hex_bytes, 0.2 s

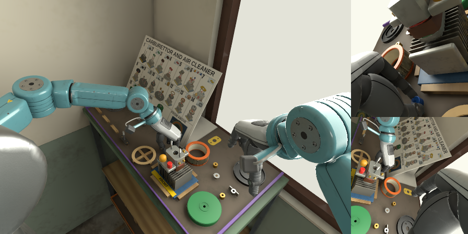R 147 356 283, 0 100 0, -16 0 99, 71, tips 15 -12 123, 15 105 124, 6 43 74. L -1 594 522, 0 100 0, -98 0 19, 3, tips 15 -33 124, 16 -58 125, 7 -45 63. Base. Camera 620, 2 64 77, 100 -4 0

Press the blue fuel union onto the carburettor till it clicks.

8008008008008008004928008418047FE7DD8038008008008018007B180180081CFFF800800800800800800800800800800800800
